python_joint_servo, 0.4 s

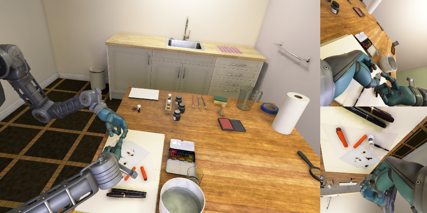R joints 48 28 -50 82 -72 72 -35, 556 19 1047, 14 99 6, -48 13 -87, 7, tips 15 31 124, 16 62 125, 7 44 67, -10 41 60. L joints 7 12 -13 121 32 -62 85, 543 59 1060, 25 -93 -25, -85 -34 40, 30, tips 15 -24 125, 24 -69 125, 6 -70 126, -10 -40 67. Torso joints 488. Base. Camera 685 -546 1594, 3 85 -53, 100 2 8
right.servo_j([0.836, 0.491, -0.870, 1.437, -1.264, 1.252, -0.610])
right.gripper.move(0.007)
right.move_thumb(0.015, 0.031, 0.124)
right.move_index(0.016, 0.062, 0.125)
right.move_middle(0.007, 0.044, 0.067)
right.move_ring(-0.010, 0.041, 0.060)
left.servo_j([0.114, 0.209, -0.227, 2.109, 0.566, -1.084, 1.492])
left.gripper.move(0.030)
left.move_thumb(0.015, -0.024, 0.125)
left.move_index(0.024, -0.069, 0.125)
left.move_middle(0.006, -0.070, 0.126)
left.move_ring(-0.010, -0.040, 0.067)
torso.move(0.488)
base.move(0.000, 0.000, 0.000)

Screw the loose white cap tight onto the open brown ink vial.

right.servo_j([0.838, 0.492, -0.870, 1.439, -1.264, 1.254, -0.608])
right.gripper.move(0.000)
right.move_thumb(0.016, 0.037, 0.123)
right.move_index(0.016, 0.057, 0.124)
left.servo_j([0.150, 0.224, -0.285, 2.067, 0.540, -1.045, 1.538])
left.gripper.move(0.027)
left.move_thumb(0.015, -0.026, 0.125)
left.move_index(0.024, -0.068, 0.126)
left.move_middle(0.006, -0.068, 0.125)
left.move_ring(-0.010, -0.040, 0.066)
torso.move(0.487)
